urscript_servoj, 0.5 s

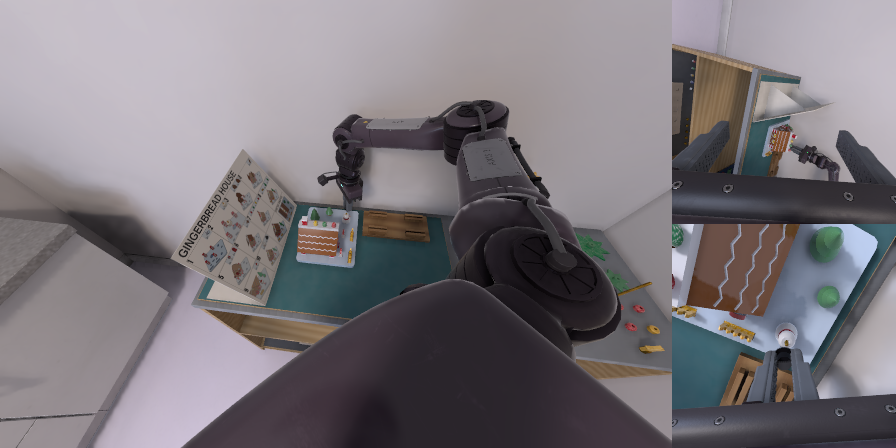R joints 89 56 -110 74 -70 5 -146, 519 -415 116, 0 -1 -100, 96 -27 0, 14. L joints 105 146 -86 122 -72 48 138, 263 440 364, 66 -56 -50, 45 -23 86, 110. Torso joints 858. Base. Head -38 52. Camera 114 -45 712, 48 -38 -79, -61 -79 0
servoj([1.5460, 0.9856, -1.9158, 1.2845, -1.2166, 0.0834, -2.5490]) # right
rq_move(223) # right
servoj([1.8316, 2.5449, -1.5016, 2.1345, -1.2562, 0.8337, 2.4077]) # left
rq_move(0) # left
set_torso([0.858])
set_base([0.000, 0.000, 0.0000])
set_head([-0.6617, 0.9075])

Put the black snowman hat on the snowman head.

servoj([1.5077, 0.9513, -1.9225, 1.2363, -1.1734, 0.0931, -2.5729]) # right
rq_move(254) # right
set_base([0.000, 0.000, -0.0001])
